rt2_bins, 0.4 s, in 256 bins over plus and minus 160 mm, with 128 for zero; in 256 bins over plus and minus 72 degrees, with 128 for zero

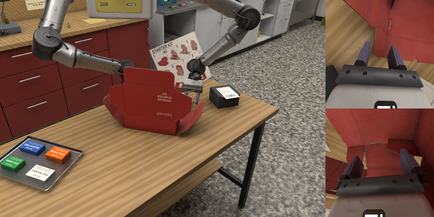R 246 62 92, -14 3 -99, 98 -16 -14, 93. L 164 345 63, 66 -11 -74, -17 -99 0, 46. Base. Camera 1319 316 740, -84 -8 -53, -10 100 0

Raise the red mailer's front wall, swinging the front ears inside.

0 128 128 128 128 128 128 1 141 118 113 128 128 128 138 128 128 128
